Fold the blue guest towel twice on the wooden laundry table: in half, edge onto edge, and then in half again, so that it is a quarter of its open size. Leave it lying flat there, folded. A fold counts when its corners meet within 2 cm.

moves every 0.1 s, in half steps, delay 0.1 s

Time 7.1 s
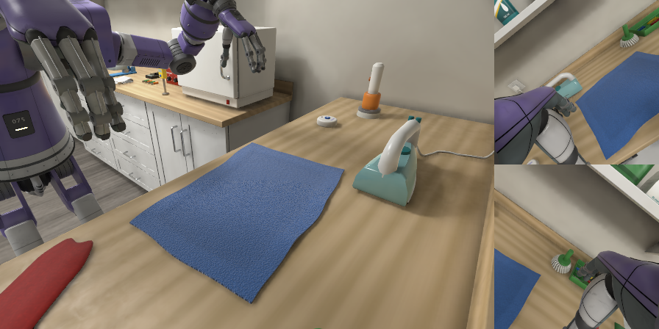C529 R454521323500600500576500436096t515488623i521606624m504606625r487607622e370495307 L493529446500600500424500565096t515512623i521394624m504394625r487393622e439532502

hold
R500498500 L500498500
R500496500e503504500 Le504502498
Re503508500 L500498500e507506498
Re506514499 Le510510497
Re507516501 Le512510497
Re509520502 Le514510496
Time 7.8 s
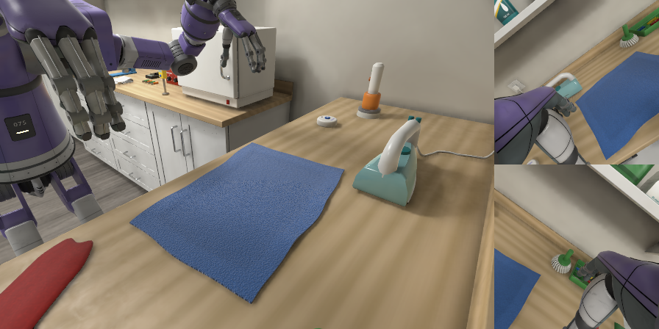C529 R454521323500600500576500436096t515488623i521606624m504606625r487607622e371497307 L493529446500600500424500565096t515512623i521394624m504394625r487393622e440533502

Re508520503 Le514510496
Re509522505 Le514510496
Re509522505 Le512512494
R500498500e506518505 Le512510494
Re506516505 L500500500e509508495
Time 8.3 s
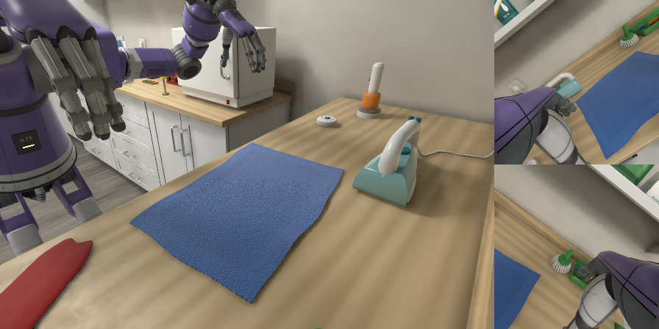C529 R454521323500600500576500436096t515488623i521606624m504606625r487607622e373503308 L493529446500600500424500565096t515512623i521394624m504394625r487393622e444536501

R500504500e506518505 Le508508496
Re505510504 L500500500
R500502500e503508502 Le504504498
hold
hold
